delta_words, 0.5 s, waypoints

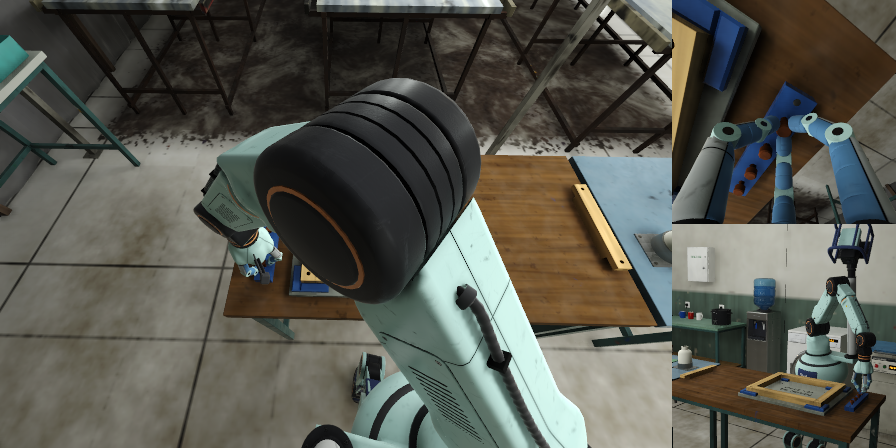R -186 624 235, 0 100 0, -100 0 2, 12, tips 0 -14 146, 12 7 146, -13 7 146. Base. Camera 669, 0 88 48, 100 0 0

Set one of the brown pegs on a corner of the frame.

R right 43 up 64 near 10 close 12t500511494i485492491m515492492 B500500500
